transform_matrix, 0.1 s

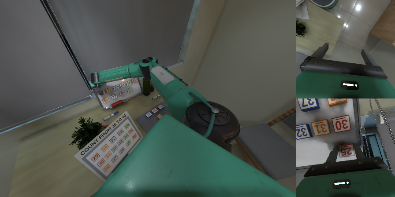R 866 -309 964, 68 -18 -71, 25 97 -1, 52. L 504 498 1303, 0 0 -100, 0 100 0, 110. Base. Head -50 45. Camera 108 -61 1488, 45 -54 -71, -77 -64 0
right matrix: -0.687 0.254 0.681 0.866 0.176 0.967 -0.183 -0.309 -0.705 -0.005 -0.709 0.964; gripper: 0.052
left matrix: -1.000 0.000 -0.002 0.504 0.000 1.000 -0.002 0.498 0.002 -0.002 -1.000 1.303; gripper: 0.110
base: 0.000 0.000 0.000
head: -0.876 0.790

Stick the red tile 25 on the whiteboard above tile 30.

right matrix: -0.685 0.254 0.682 0.865 0.177 0.967 -0.183 -0.310 -0.706 -0.005 -0.708 0.964; gripper: 0.066
left matrix: -1.000 0.000 -0.001 0.504 0.000 1.000 -0.001 0.498 0.001 -0.001 -1.000 1.304
